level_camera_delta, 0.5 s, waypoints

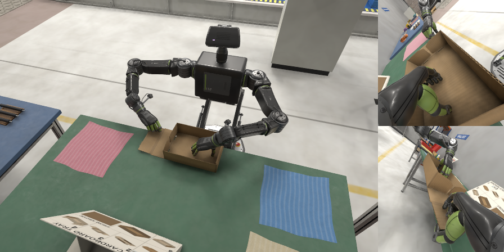R -204 1015 908, 24 94 -24, 66 -34 -67, 25, tips 17 19 107, 16 74 108, 6 44 74, -10 40 67, -21 39 59. L 63 997 741, 0 100 0, 95 0 -32, 67, tips 15 -4 124, 21 -86 125, 4 -87 124, -13 -89 122, -27 -90 109. Base. Camera 1014, -1 73 68, 100 2 0

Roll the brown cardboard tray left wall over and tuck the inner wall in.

R506472499503490504499t499500500i500500500m500501500r500500500l499500500 L502514501500500497499t500498500i500500501m500499501r500500500l499499499 B500500500
